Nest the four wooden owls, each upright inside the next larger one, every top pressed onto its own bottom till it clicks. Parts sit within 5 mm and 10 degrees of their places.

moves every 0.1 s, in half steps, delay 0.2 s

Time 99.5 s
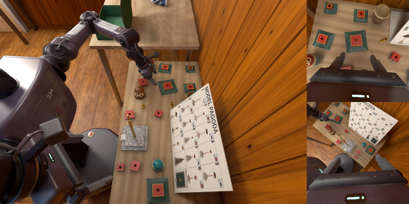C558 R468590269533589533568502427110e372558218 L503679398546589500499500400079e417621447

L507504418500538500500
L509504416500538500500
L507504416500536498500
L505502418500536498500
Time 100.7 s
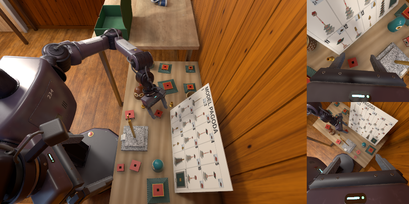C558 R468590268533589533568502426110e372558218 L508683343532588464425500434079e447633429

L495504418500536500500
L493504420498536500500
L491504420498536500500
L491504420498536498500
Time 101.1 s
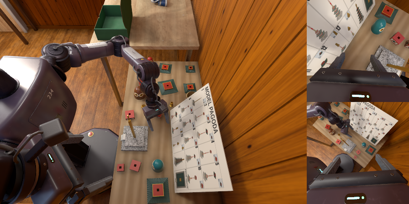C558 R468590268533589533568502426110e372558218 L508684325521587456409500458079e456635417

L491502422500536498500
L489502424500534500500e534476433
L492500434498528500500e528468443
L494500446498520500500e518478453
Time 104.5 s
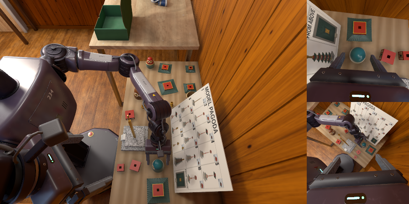C558 R468590268533589533568502427110e372558218 L505697284500587450400500500079e469635383

L498510498
hold
hold
L498498502500500500465
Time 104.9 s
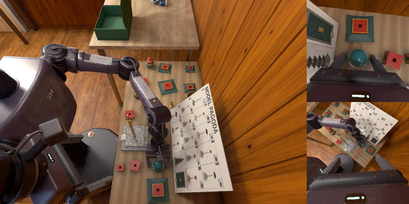C558 R468590269533589533568502427110e372558218 L505703282500587450400500500079e469637381

hold
hold
hold
hold
hold
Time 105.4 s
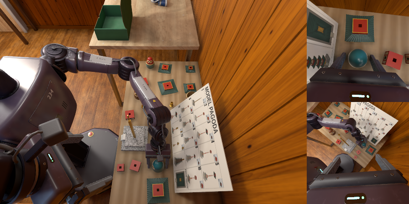C558 R468590269533589533568502427110e372558218 L505703282500587450400500500068e469637381

hold
hold
L498474502
L498450504
L500446512500494500500
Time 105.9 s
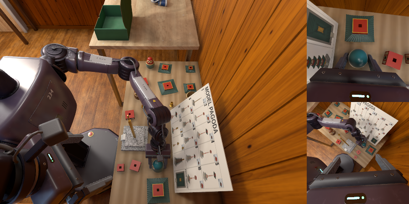C558 R468590269533589533568502427110e372558218 L505702282500587450400500500060e469637381

L503456522498484500500
L509466542498474500500
L514474560500466500500
L514482570500462500500
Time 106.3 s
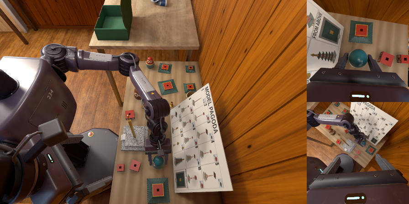C558 R468590268533589533568502427110e372558218 L505692285504586450400500492060e469633385

L512484572500462500500
L510486574500464500500
L510488574500464500500
L510490574500462500500
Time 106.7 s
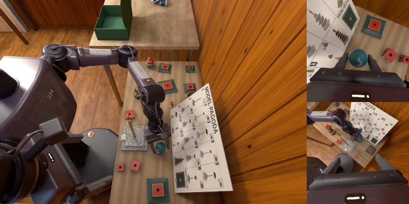C558 R468590269533589533568502427110e372558218 L509688300518586453407500464060e466634398

L511488576500462500500
L507490578502464500500
L505490580502464500500
L505490580500462500500
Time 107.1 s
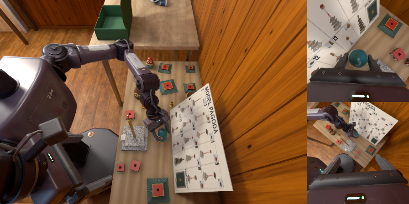C558 R468590269533589533568502427110e372558218 L511685317531586460421500439060e461634410

L505492582500462500500
L503490582500462500500
L501490584500464500500e471480539
L499492586500464500500e469470541
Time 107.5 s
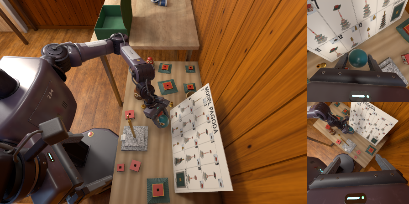C558 R468590269533589533568502427110e372558218 L513684335541586471441500419060e455633420

L497492586500462500500e469474537
L493494588500462502500e469468533
L491494588500462502500
L489492590502462500500
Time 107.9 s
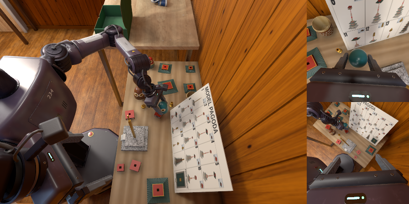C558 R468590269533589533568502427110e372558218 L512682354547586483467500406060e447627429

L485492593502464500500
L481494593500464500500
L479494595500462500500
L475494595502462500500
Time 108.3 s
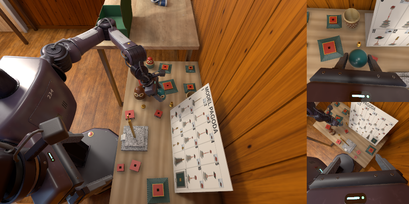C558 R468590269533589533568502427110e372558218 L510681374550587497495500400060e439623437

L471494595500462500500
R498500500 L465496597500462500500
L461496597500462500500
L455496598502464500500
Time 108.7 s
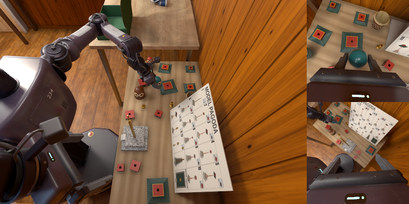C558 R468590269533589533568502427110e372557218 L504680395548587512524500403060e428621444

L449496598502464500500
L443496596500462500500
L439498594500464500500
L441498588500468502500
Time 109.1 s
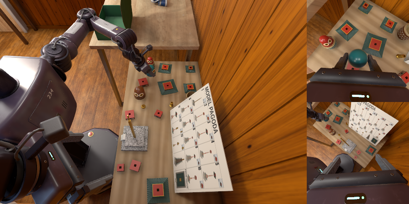C558 R468590269533589533568502427110e372557218 L494679417543587525550500414060e413617449

L445498578500474502500
L458498557500484500500
L473498535
L488498514
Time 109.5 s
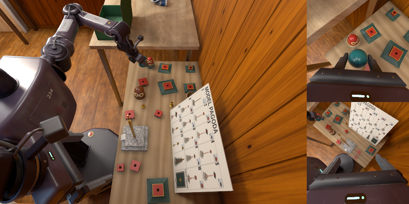C558 R468590269533589533568502427110e373557218 L482679436536587534568500427060e397612450

L496498502502500500500
hold
hold
hold
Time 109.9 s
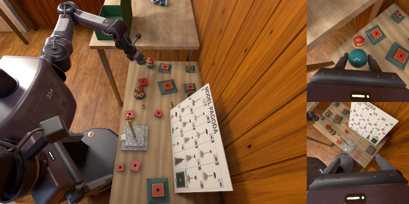C558 R468590269533589533568502427110e373557218 L480679439536587535569500428060e392610450

R496498498
L498496496
hold
L500498496
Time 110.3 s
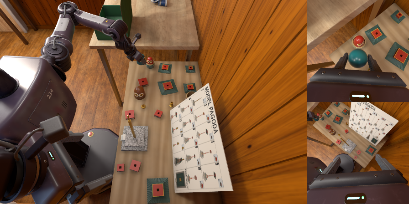C558 R468590269533589533568502427110e373557218 L480679439536587535569500428060e392610450

hold
hold
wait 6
R498500494
hold
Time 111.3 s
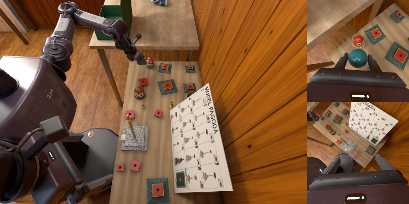C558 R468590269533589533568502427110e373557218 L480679438536587535569500428060e392611450

hold
hold
L514498514
L533498531
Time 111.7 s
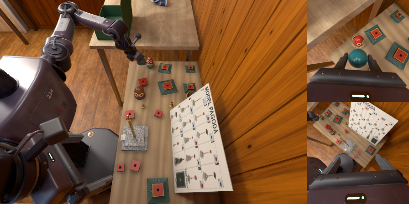C558 R468590269533589533568502427110e372557218 L480679438536587535569500428060e392611450

R498500498 L548500546498500500500
L554504552
L541520543
L525536525
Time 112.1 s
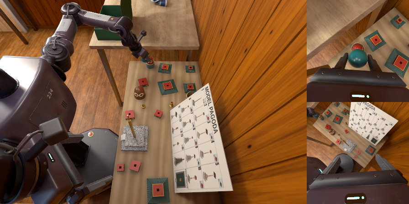C558 R468590269533589533568502427110e372557218 L488680446535587534569500428060e395612450

L510544510
L500544500
L498532498
L498520498
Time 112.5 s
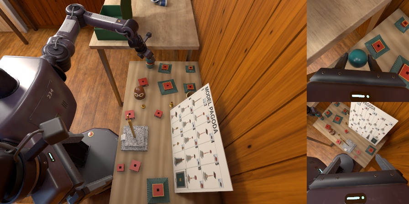C558 R468590269533589533568502427110e372558218 L494688451536587534569500428060e400613450

hold
L498500498
hold
hold
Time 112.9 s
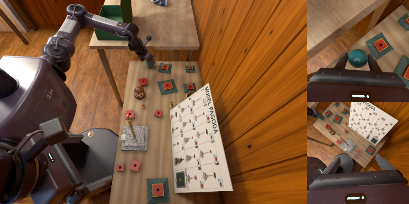C558 R468590269533589533568502427110e372558218 L494692451536587534569500428060e400613450

L498506500
L498512500
L496518500
L496524502
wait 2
